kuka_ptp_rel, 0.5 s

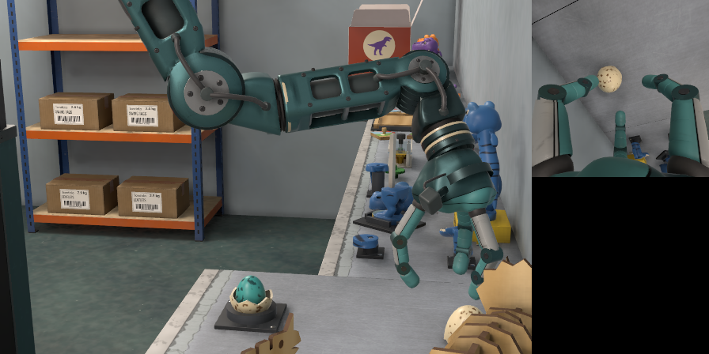R joints -16 20 78 -36 -81 -114, 522 60 88, 0 0 -100, -65 76 0, 74, tips 0 -45 153, 39 22 153, -39 23 152. Torso joints 795. Base. Camera 462 -888 457, -17 95 -25, 98 17 -1

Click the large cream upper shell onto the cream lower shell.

PTP_REL {A1 0.96, A2 3.79, A3 -8.32, A4 -0.35, A5 4.18, A6 1.96}
GRIP(73.8)
